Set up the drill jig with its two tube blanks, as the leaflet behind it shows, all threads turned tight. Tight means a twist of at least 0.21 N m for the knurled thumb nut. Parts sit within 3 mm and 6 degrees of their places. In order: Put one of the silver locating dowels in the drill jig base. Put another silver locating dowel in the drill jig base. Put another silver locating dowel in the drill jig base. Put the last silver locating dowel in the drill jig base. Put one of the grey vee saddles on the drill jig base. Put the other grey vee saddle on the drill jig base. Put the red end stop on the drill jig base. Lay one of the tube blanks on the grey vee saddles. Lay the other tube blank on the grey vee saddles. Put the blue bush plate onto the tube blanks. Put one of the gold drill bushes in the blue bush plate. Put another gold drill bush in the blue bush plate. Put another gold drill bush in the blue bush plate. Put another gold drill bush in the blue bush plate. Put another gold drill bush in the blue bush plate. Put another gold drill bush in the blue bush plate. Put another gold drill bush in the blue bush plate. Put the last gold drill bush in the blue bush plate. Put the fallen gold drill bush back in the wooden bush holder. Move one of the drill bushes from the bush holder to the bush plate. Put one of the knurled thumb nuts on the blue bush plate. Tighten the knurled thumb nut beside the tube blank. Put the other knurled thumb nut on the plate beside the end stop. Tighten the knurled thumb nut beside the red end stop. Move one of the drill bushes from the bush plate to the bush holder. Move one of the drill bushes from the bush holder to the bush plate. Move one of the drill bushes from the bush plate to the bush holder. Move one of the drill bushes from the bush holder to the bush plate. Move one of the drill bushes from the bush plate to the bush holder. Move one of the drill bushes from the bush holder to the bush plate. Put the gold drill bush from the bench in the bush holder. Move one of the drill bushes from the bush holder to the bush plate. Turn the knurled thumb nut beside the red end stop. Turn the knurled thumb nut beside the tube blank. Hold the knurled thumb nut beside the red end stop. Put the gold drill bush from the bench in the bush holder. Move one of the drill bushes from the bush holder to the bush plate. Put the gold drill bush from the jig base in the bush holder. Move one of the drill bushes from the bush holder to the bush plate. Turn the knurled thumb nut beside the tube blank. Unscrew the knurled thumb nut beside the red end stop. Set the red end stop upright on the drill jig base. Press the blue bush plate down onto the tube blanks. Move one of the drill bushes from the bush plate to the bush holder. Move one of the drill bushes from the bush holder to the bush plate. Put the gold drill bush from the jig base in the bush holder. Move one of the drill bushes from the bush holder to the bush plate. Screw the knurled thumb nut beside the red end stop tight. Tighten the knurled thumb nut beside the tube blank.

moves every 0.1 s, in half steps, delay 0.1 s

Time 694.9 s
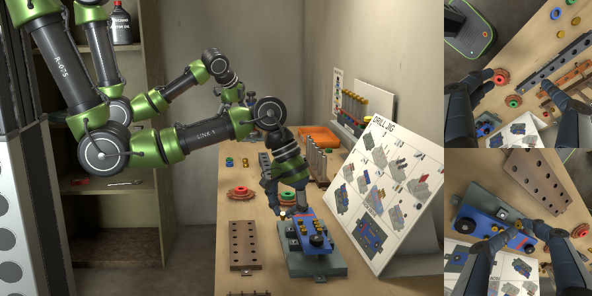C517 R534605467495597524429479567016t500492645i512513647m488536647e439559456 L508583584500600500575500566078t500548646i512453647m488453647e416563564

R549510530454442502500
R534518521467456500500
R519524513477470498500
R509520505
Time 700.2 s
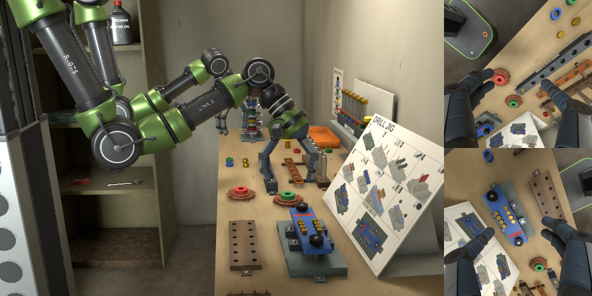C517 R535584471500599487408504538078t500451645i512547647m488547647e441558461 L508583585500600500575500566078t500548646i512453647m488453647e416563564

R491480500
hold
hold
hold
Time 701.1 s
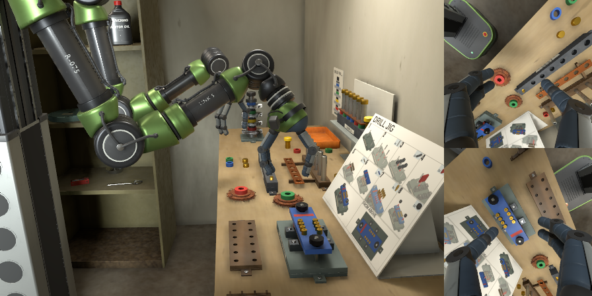C517 R535581470498599488411504546062t500460645i512539646m488539647e442557462 L508583585500600500575500566078t500548646i512453647m488453647e416563564

R532526441505582497500t500504500i500497500m500497500
R534530440505588497500t500502500i500498500m500497500
R534536440505590496500t500502500i500498500m500498500
R531542443505592496500t500506499i500496499m500495499
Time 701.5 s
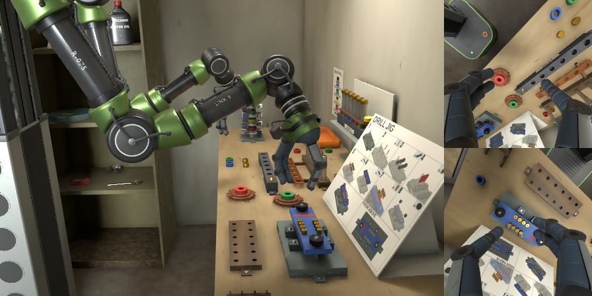C517 R540585461495600493438502579049t500467645i512533647m488533647e449555461 L508583585500600500575500566078t500548646i512453647m488453647e416563564

R526548448504592494500t500501500i500499500m500498500
R523554451503592492500t500504499i500496499m500496499
R521560459503590492500t500499500i500499500m500499500
R517564466501590493500m500501500
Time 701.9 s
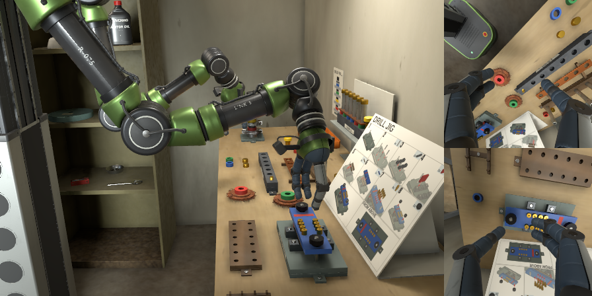C517 R544593453495600498483501598042t500471645i512529646m488529646e458550460 L508583585500600500575500566078t500548646i512453647m488453647e416563564

R512566474501588493500i500501501m500501501
R509566481501582493500t500499501
R503562488499572494500
R500558491500558496500
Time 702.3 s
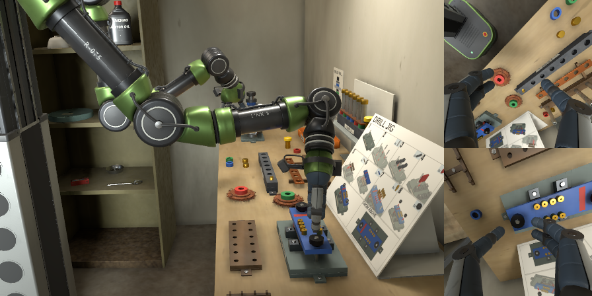C517 R546602450498600500523501597044t500469645i512530647m488530647e465546458 L508583584500600500575500566078t500548646i512453647m488453647e416563564

R497550495498538496500
R499542498
R497530499
hold
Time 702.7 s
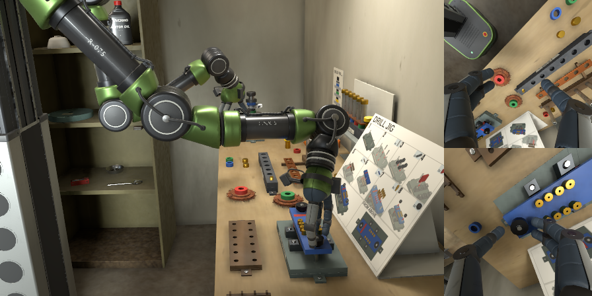C517 R547612449500600499548501588044t500469646i512530647m488530647e470543457 L508583584500600500575500566078t500548646i512453647m488453647e416563564

hold
R498500501
hold
hold
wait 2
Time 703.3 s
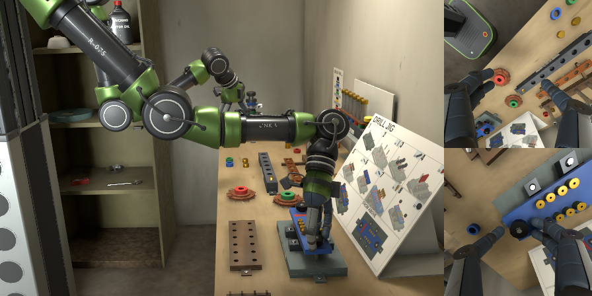C517 R547613449500600499548500588044t500469646i512530647m488530647e470542457 L508583584500600500575500566078t500548646i512453647m488453647e416563564

Rt500506500i500495500m500494500
R496498500502500499500
Rt500506500i500495500m500494500
Rt500506500i500495500m500494500
Rt500506500i500495500m500494500
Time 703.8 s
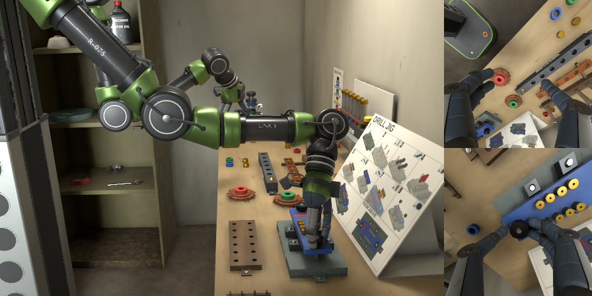C517 R547613449500600500548500588032t500475646i512525647m488524647e470542457 L508583584500600500575500566078t500548646i512453647m488453647e416563564

Rt500506500i500495500m500494500
Rt500506500i500495500m500493500
Rt500506498i500496499m500494498
Rt500516493i500488496m500487495
R497500499500492500500t500525487i500481492m500480491
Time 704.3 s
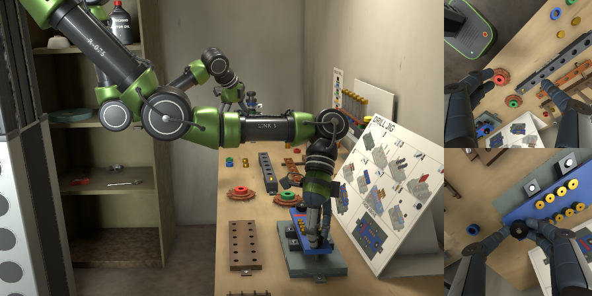C517 R547613449500600500548500588023t500480646i512521647m488519648e470543457 L508583585500600500575500566078t500548646i512453647m488453647e416563564

R498498501500484500500t500526486i500479491m500478490
R498496501500478500500t500525487
R498496501498476501500
R498496501498472501500i500480492
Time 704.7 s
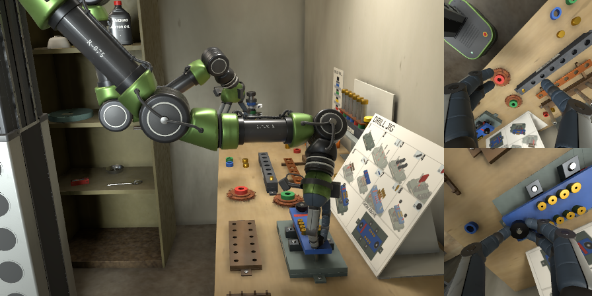C517 R547613449500600500541499591020t500482644i512520646m488518647e469543457 L508583584500600500575500566078t500548646i512453647m488453647e416563564

R498496501500470500500
R498496501500466500500
R498496501499464498500
R498496501499460498500
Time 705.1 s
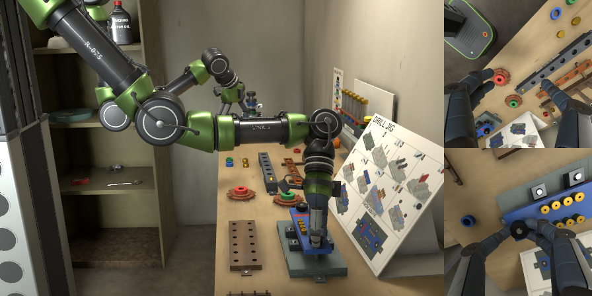C517 R547613449500600500526500597020t500482645i512520646m488518647e466545458 L508583584500600500575500566078t500548646i512453647m488453647e416563564

R498496501500456500500
R498496501500452500500
R498496501498450501500
R498496501499448498500
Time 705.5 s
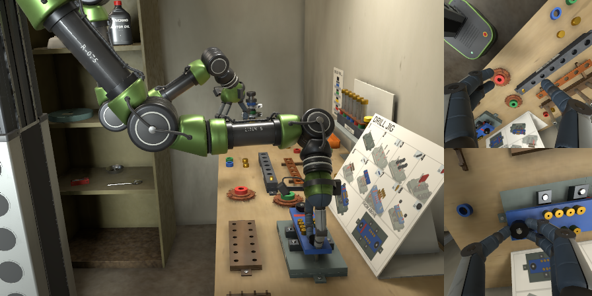C517 R547613449500600501503499600020t500482645i512520646m488518647e462548458 L508583584500600500575500566078t500548646i512453647m488453647e416563564

R498496501499448498500
R498496501499448498500
R498496501500448500500
R498496501500446500500
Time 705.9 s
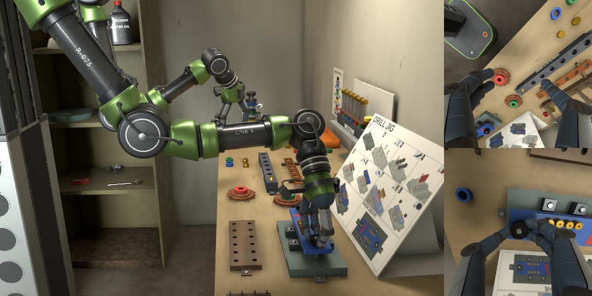C517 R547613449500600500476500597020t500482645i512520646m488518647e457551457 L508583584500600500575500566078t500548646i512453647m488453647e416563564

R498496501500446500500
R498496501499446498500
R498496501499448498500
R497496499499448498500
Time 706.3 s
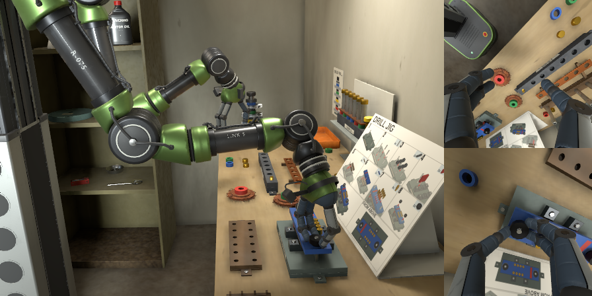C517 R547613449500600500450500587020t500482645i512520646m488518647e453553456 L508583584500600500575500566078t500548646i512453647m488453647e416563564

R497496499499448498500
R497496499499448498500
R498496501499448498500
R498496501500448500500
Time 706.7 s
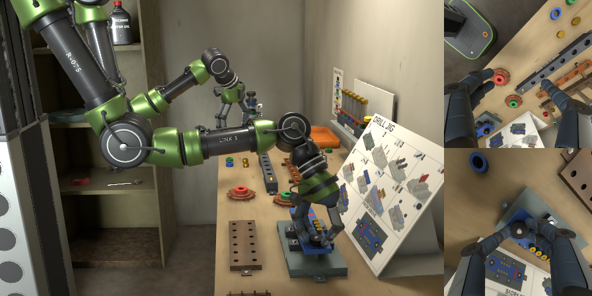C517 R547613449500600500428500569020t500482645i512520646m488518647e448555455 L508584584500600500575500566078t500548646i512453647m488453647e416563564

R497496499500448500500
R497496499500448500500
R497496499499448498500
R497496499499452498500
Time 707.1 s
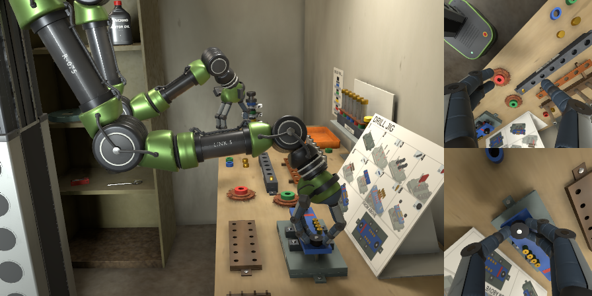C517 R547613449500600500414500550020t500482644i512520646m488518647e445557454 L508583584500600500575500566078t500548646i512453647m488453647e416563564

R497496499499460498500
R497496499500474500500
R497496499500486500500
hold
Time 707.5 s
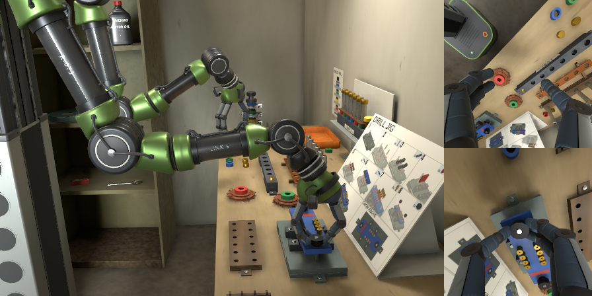C517 R547613449500600500404500528020t500482644i512520646m488518647e444557453 L508583585500600500575500566078t500548646i512453647m488453647e416563564

hold
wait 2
Rt500513495i500490497m500489496
Rt500501500i500499500m500499500
Rt500499500i500501500m500501500
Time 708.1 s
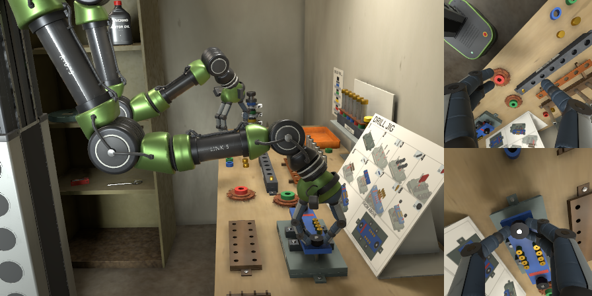C517 R547613449500600500404500527021t500481645i512520646m488519647e444557453 L508584585500600500575500566078t500548646i512453647m488453647e416563564

Rt500498500i500502500m500502500
Rt500497500i500503500m500503500
Rt500492500i500508500m500509500
Rt500491500m500511499
Ri500505500m500507499
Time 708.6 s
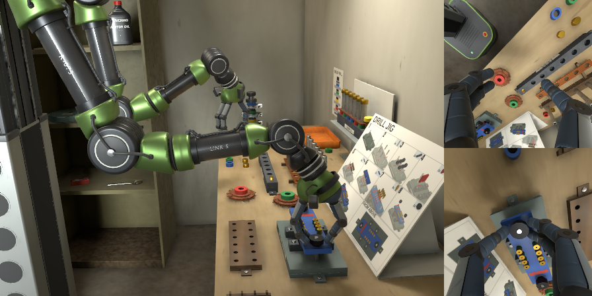C517 R547613449500600500404500527031t500476645i512525647m488524647e444557453 L508583584500600500575500566078t500548646i512453647m488453647e416563564

R496500502
hold
Rm500499500
hold
R497488499500502500500
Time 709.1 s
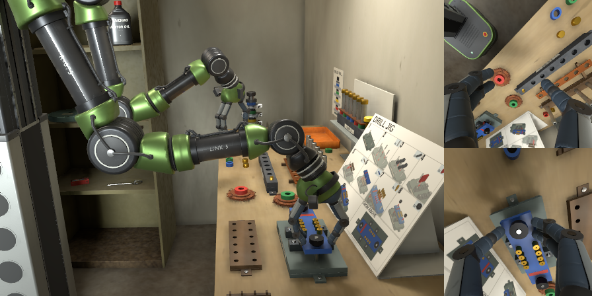C517 R547613449500600500404500527043t500469645i512530647m488530646e443557453 L508583584500600500575500566078t500548646i512453647m488453647e416563564

R498468501500506500500
R499452512500522500500
R497448532500546500500
R498456552500570500500
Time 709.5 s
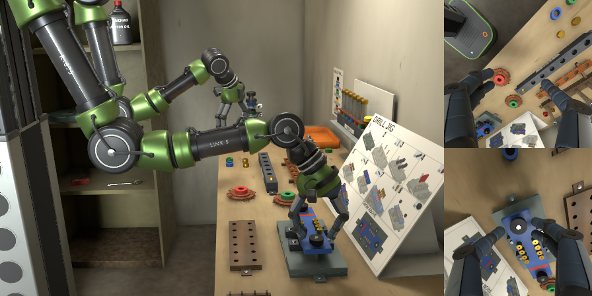C517 R547609450500600500405500532043t500469645i512530647m488529646e444557453 L508583584500600500575500566078t500548646i512453647m488453647e416563564

R497466568500584500500
R498476576499590498500
R498484580499592498500
R498488580499592498500
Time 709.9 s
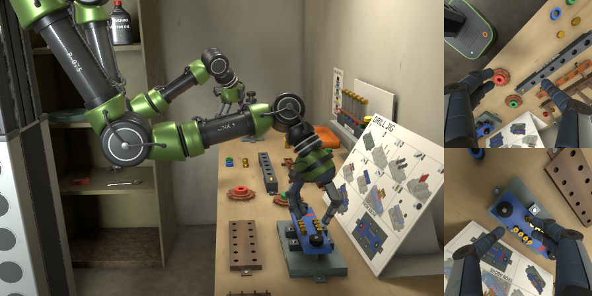C517 R547604460500600500427500569043t500469645i512530647m488529646e448555457 L508583584500600500575500566078t500548646i512453647m488453647e416563564

R498492580500592500500
R498496580500592500500
R498498580500592500500
R498502580500592500500
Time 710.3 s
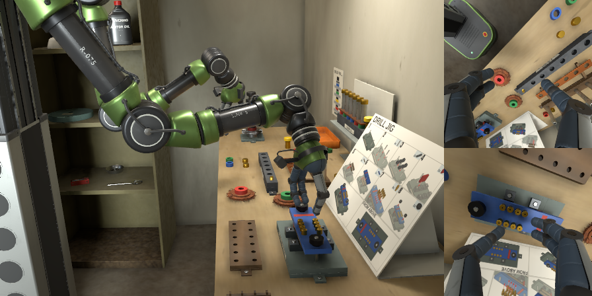C517 R547603472500600500468500595043t500469645i512530647m488529646e456551465 L508583585500600500575500566078t500548646i512453647m488453647e416563564

R499506578500590500500
R505512577501586497500
R513520574504582494500
R512526563504572494500
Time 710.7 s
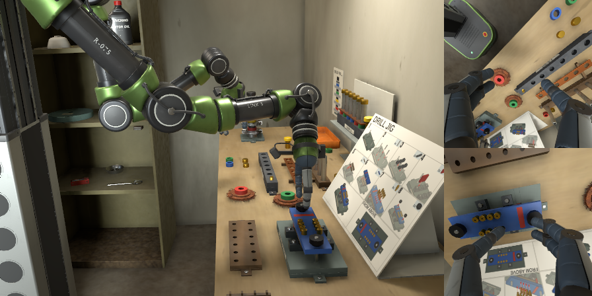C517 R548605485501600500515500599043t500469645i512530647m488529646e467542472 L508584585500600500575500566078t500548646i512453647m488453647e416563564

R502532541504560498500
R492534521501544502500
R485536505500526504500
R484528499498514505500
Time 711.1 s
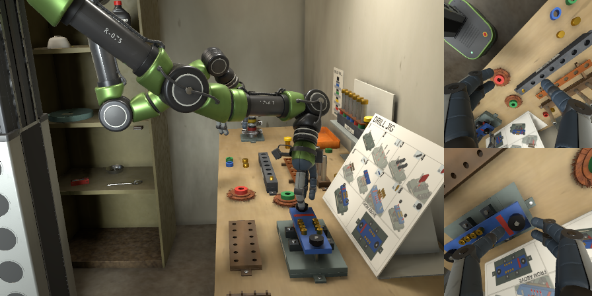C517 R549610492502600501545498589043t500469645i512530647m488529646e476533477 L508584585500600500575500566078t500548646i512453647m488453647e416563564

hold
R492508497
hold
hold
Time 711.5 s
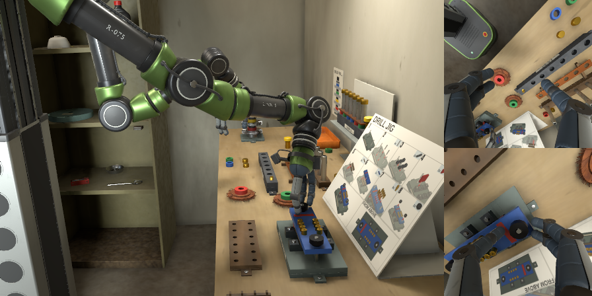C517 R547613491500600500548500588043t500469645i512530647m488529646e478530478 L508583585500600500575500566078t500548646i512453647m488453647e416563564

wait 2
R496496497t500504500i500495500m500496500
hold
Rt500504500i500495500m500496500
Rt500504500i500495500m500496500
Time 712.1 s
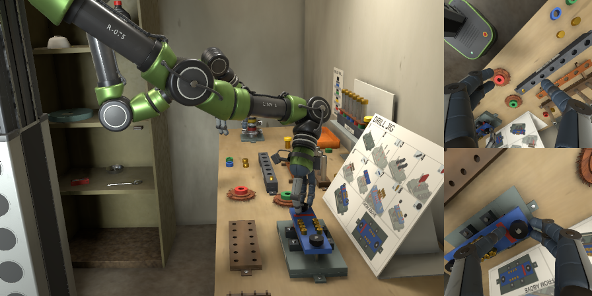C517 R547613491500600500548500588039t500471645i512528647m488528646e478529478 L508584585500600500575500566078t500548646i512453647m488453647e416563564

Rt500504500i500495500m500496500
Rt500504500i500495500m500496500
Rt500504500i500495500m500496500
Rt500504501i500495500m500496501
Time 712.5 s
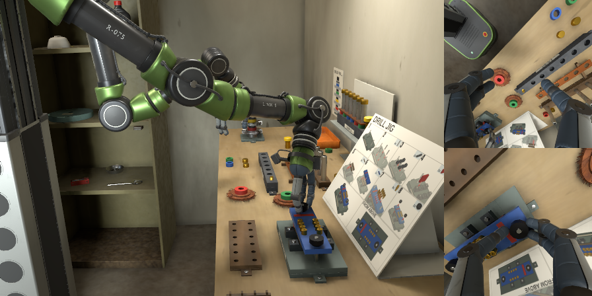C517 R547613491500600500548500588028t500477645i512521647m488522646e478530478 L508584585500600500575500566078t500548646i512453647m488453647e416563564

Rt500499500i500500499m500496500
Rt500504498i500495498m500497499
R495498498t500515494i500487496m500490496
Rt500524490i500481493m500483493
Rt500519493i500485495m500487495
